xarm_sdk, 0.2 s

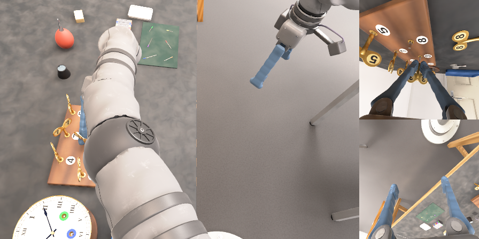R 563 -162 190, 0 0 -100, -41 91 0, 124. L 583 331 56, -46 54 -71, -76 -65 0, 5. Camera 275 297 702, 39 -29 -87, -40 -91 13
right.set_servo_cartesian([562.6, -162.3, 189.5, -180.0, 0.0, -155.5])
right.set_gripper_position(850)
left.set_servo_cartesian([583.4, 330.7, 55.6, -179.9, 45.1, -49.3])
left.set_gripper_position(34)

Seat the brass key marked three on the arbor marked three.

left.set_servo_cartesian([582.0, 330.6, 52.6, -179.9, 45.1, -49.3])
left.set_gripper_position(0)
